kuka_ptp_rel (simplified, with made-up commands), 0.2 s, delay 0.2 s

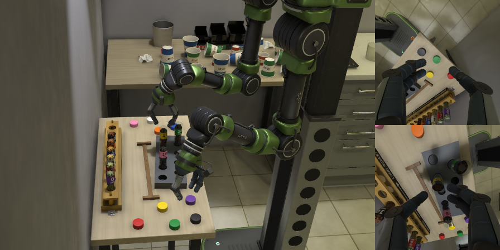R joints -28 -4 121 -26 -87 -142, 445 -82 1037, -1 0 -100, -96 27 1, 37, tips 0 -28 146, 12 26 146, -12 26 146. L joints 20 -8 131 -12 -86 -165, 412 365 1070, -1 -1 -100, 78 62 -1, 44, tips 0 31 145, 12 -30 147, -12 -30 147. Torso joints 772. Base. Camera 591 1386 1984, -14 -83 -54, -99 13 4

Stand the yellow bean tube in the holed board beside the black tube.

R: PTP_REL {A1 -0.08, A2 -0.45, A3 -1.50, A4 -0.15, A5 1.71, A6 0.93}
R: GRIP(27.6)
R: SET_thumb({thumb_x 0.0, thumb_y 2.5, thumb_z 0.0})
R: SET_index({index_x 0.0, index_y -2.6, index_z 0.0})
R: SET_middle({middle_x 0.0, middle_y -2.1, middle_z 0.0})
L: GRIP(44.2)
